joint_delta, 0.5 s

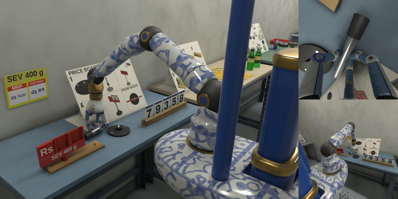R joints 10 59 21 77 -22 48 14, 619 35 18, 0 4 -100, 100 4 0, 13, tips 0 -25 147, 9 6 143, -2 7 145. Torso joints 533. Base. Camera -352 843 664, 59 -72 -37, -77 -64 2

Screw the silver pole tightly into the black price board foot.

R500499500500500501500487t500519491i488492493m514484488 B500500500
